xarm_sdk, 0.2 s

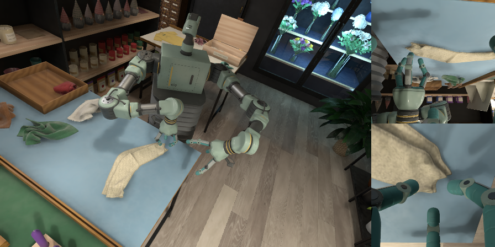R 405 -69 55, 0 0 -100, -47 88 0, 42, tips 0 -29 147, 25 15 146, -25 15 147. L 556 68 152, -30 -57 -77, 94 -6 -32, 142, tips 0 82 147, 71 -41 147, -71 -41 147. Base. Camera 1127 -195 857, -72 20 -66, 8 97 21
right.set_servo_cartesian([404.9, -68.9, 55.2, 179.8, 0.0, -152.2])
right.set_gripper_position(249)
right.move_thumb(0.0, -29.1, 146.8)
right.move_index(24.6, 14.5, 146.4)
right.move_middle(-24.7, 14.7, 146.7)
left.set_servo_cartesian([556.1, 67.6, 152.0, -157.2, 33.6, 99.3])
left.set_gripper_position(850)
left.move_thumb(0.0, 81.8, 146.9)
left.move_index(70.7, -40.9, 146.6)
left.move_middle(-70.7, -40.7, 146.8)
base.move(0.0, 0.0, 0.0)

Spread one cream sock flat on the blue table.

right.set_servo_cartesian([404.4, -70.0, 53.1, 180.0, 0.0, -152.2])
right.set_gripper_position(251)
right.move_thumb(0.0, -28.7, 147.0)
right.move_index(24.9, 14.6, 147.3)
right.move_middle(-24.9, 14.9, 146.8)
left.set_servo_cartesian([556.1, 67.3, 152.1, -157.3, 33.6, 99.3])
left.move_index(70.7, -40.8, 147.2)
left.move_middle(-70.6, -40.8, 146.8)
base.move(0.0, 0.1, 0.0)
